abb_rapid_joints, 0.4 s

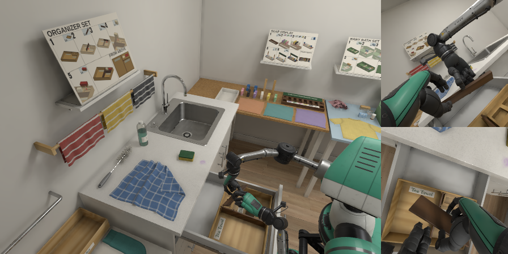R joints 108 14 -81 63 -83 104 -108, 543 -1 188, -66 26 -71, 66 -26 -71, 27, tips 16 18 107, 16 77 108, 6 45 64, -10 42 57, -22 42 52. L joints 45 40 -35 139 8 -64 44, 530 56 230, 66 -24 -71, -67 25 -70, 28, tips 15 -25 124, 23 -69 126, 7 -68 125, -10 -40 67, -22 -39 60. Torso joints 165. Base. Camera 486 764 1164, 31 -74 -59, -92 -40 1
T_ROB_R: MoveAbsJ [107.9,14.1,-80.5,63.2,-83.0,103.8,-107.6], vmax, fine, tool0;
T_ROB_R: g_MoveTo 27.4;
T_ROB_R: Set_thumb [16.3,18.2,106.6];
T_ROB_R: Set_index [16.4,76.6,107.5];
T_ROB_R: Set_middle [6.3,44.5,64.0];
T_ROB_R: Set_ring [-10.0,41.7,57.4];
T_ROB_R: Set_little [-21.8,41.5,51.9];
T_ROB_L: MoveAbsJ [45.3,40.0,-35.4,139.2,8.4,-64.3,44.4], vmax, fine, tool0;
T_ROB_L: g_MoveTo 28.5;
T_ROB_L: Set_thumb [14.8,-25.0,124.1];
T_ROB_L: Set_index [23.4,-68.6,125.6];
T_ROB_L: Set_middle [6.5,-68.4,125.4];
T_ROB_L: Set_ring [-10.0,-39.8,66.5];
T_ROB_L: Set_little [-21.7,-38.9,59.8];
Set_torso [164.9];
Set_base [0.0,0.0,0.0];

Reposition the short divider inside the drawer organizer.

T_ROB_R: MoveAbsJ [107.8,14.0,-80.6,63.2,-83.0,103.8,-107.6], vmax, fine, tool0;
T_ROB_R: g_MoveTo 12.1;
T_ROB_R: Set_thumb [15.9,20.4,105.8];
T_ROB_R: Set_index [17.0,71.9,106.6];
T_ROB_R: Set_middle [6.3,44.6,64.0];
T_ROB_R: Set_ring [-10.5,41.2,58.1];
T_ROB_R: Set_little [-21.5,41.6,51.7];
T_ROB_L: MoveAbsJ [45.1,38.0,-37.5,135.8,5.9,-62.2,44.7], vmax, fine, tool0;
T_ROB_L: g_MoveTo 23.5;
T_ROB_L: Set_thumb [14.8,-28.1,123.6];
T_ROB_L: Set_index [23.4,-66.2,125.1];
T_ROB_L: Set_middle [6.5,-65.8,125.3];
T_ROB_L: Set_ring [-10.0,-39.8,65.5];
T_ROB_L: Set_little [-21.3,-39.4,59.4];
Set_base [0.0,0.1,0.0];
